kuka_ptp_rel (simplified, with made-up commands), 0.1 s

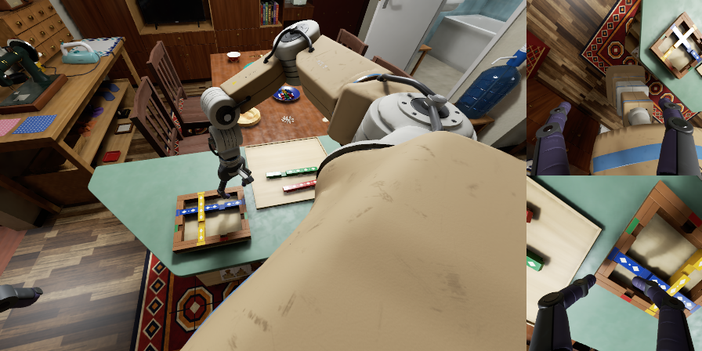R joints 92 45 -115 109 -67 -7 75, 346 -309 84, 1 0 -100, 20 98 0, 53, tips 0 -35 146, 0 35 147. L joints 145 18 -101 118 -69 48 -76, 274 134 397, 0 0 -100, 0 -100 0, 126, tips 0 75 146, 0 -74 147. Torso joints 563. Base. Head -55 52. Camera 61 -63 626, 35 -51 -79, -82 -57 0

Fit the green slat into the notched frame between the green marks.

R: PTP_REL {A1 0.82, A2 4.74, A3 -1.17, A4 0.83, A5 0.13, A6 0.03, A7 -10.23}
R: GRIP(53.9)
